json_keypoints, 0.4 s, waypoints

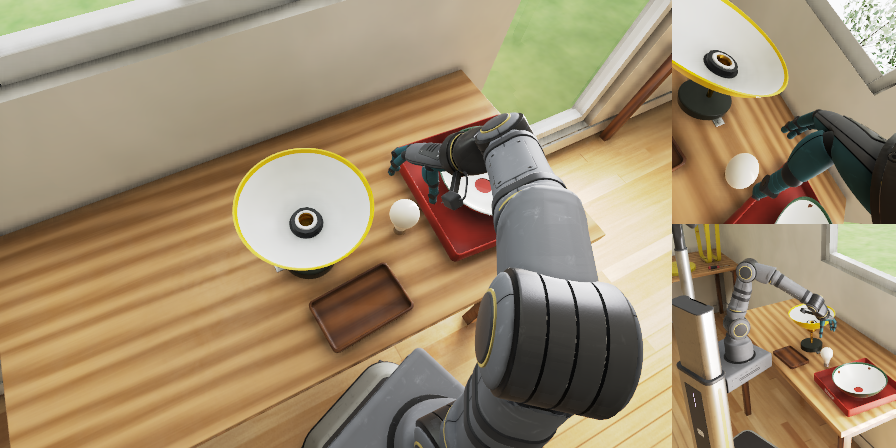R 358 -281 190, -1 0 -100, 100 -2 -1, 76, tips 13 -5 104, 20 84 106, 5 84 105. Base. Camera 180 107 797, 32 -34 -88, -71 -70 1
{"arm": {"points": [359.9, -281.9, 309.8, 310.0, -280.2, 190.5, 406.4, -282.6, 189.1], "thumb": [12.7, -5.2, 104.5], "index": [19.9, 83.6, 105.7], "middle": [5.4, 83.7, 105.4]}, "base": [0.0, 0.0, 0.000]}

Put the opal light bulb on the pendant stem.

{"arm": {"points": [360.2, -285.4, 197.5, 311.9, -294.5, 77.8, 407.1, -276.7, 77.2], "thumb": [12.9, -5.2, 104.5], "middle": [5.4, 84.1, 105.9]}}
